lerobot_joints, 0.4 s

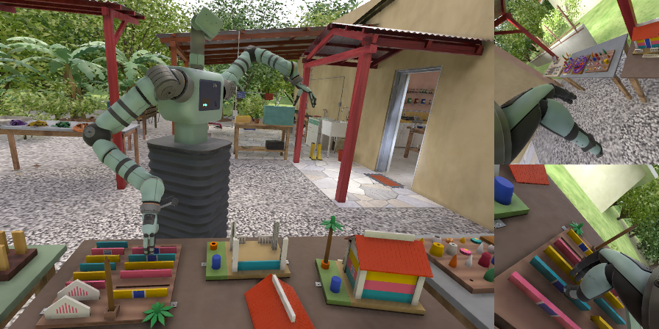R joints -40 35 -6 108 3 -62 106, 135 -468 762, 0 0 -100, 49 -87 0, 18, tips 13 24 104, 18 54 106, 3 55 105. L joints -12 135 11 114 117 -42 49, 434 354 1231, 0 0 -100, -100 0 0, 81, tips 13 10 103, 18 -89 104, 3 -90 105. Torso joints 367. Base. Camera 679 -1042 1280, -35 90 -27, 92 38 6
{"right_j1.pos": -40.2, "right_j2.pos": 34.9, "right_j3.pos": -6.4, "right_j4.pos": 108.1, "right_j5.pos": 2.7, "right_j6.pos": -62.4, "right_j7.pos": 105.6, "right_grip.pos": 22, "right_thumb_x.pos": 12.8, "right_thumb_y.pos": 23.9, "right_thumb_z.pos": 104.2, "right_index_x.pos": 17.7, "right_index_y.pos": 54.4, "right_index_z.pos": 105.5, "right_middle_x.pos": 3.2, "right_middle_y.pos": 54.5, "right_middle_z.pos": 105.4, "left_j1.pos": -12.0, "left_j2.pos": 134.7, "left_j3.pos": 11.4, "left_j4.pos": 114.4, "left_j5.pos": 116.9, "left_j6.pos": -42.2, "left_j7.pos": 49.2, "left_grip.pos": 100, "left_thumb_x.pos": 12.7, "left_thumb_y.pos": 10.3, "left_thumb_z.pos": 103.3, "left_index_x.pos": 17.8, "left_index_y.pos": -89.0, "left_index_z.pos": 104.3, "left_middle_x.pos": 3.4, "left_middle_y.pos": -89.5, "left_middle_z.pos": 105.2, "t1.pos": 367.0, "forward.pos": 0.0, "left.pos": 0.0, "turn_left.pos": 0.0}

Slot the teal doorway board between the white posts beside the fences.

{"right_j1.pos": -37.9, "right_j2.pos": 33.2, "right_j3.pos": -7.7, "right_j4.pos": 102.6, "right_j5.pos": -0.7, "right_j6.pos": -58.9, "right_j7.pos": 105.8, "right_grip.pos": 13, "right_thumb_x.pos": 12.8, "right_thumb_y.pos": 27.9, "right_thumb_z.pos": 104.2, "right_index_x.pos": 17.7, "right_index_y.pos": 48.5, "right_index_z.pos": 105.5, "right_middle_x.pos": 3.2, "right_middle_y.pos": 49.5, "right_middle_z.pos": 105.4, "left_j1.pos": -12.1, "left_j2.pos": 134.7, "left_j3.pos": 11.4, "left_j4.pos": 114.4, "left_j5.pos": 116.9, "left_j6.pos": -42.2, "left_j7.pos": 49.2, "left_grip.pos": 100, "left_thumb_x.pos": 12.7, "left_thumb_y.pos": 10.3, "left_thumb_z.pos": 103.3, "left_index_x.pos": 17.8, "left_index_y.pos": -89.0, "left_index_z.pos": 104.3, "left_middle_x.pos": 3.5, "left_middle_y.pos": -89.5, "left_middle_z.pos": 105.2, "t1.pos": 367.0, "forward.pos": 0.0, "left.pos": 0.0, "turn_left.pos": 0.0}
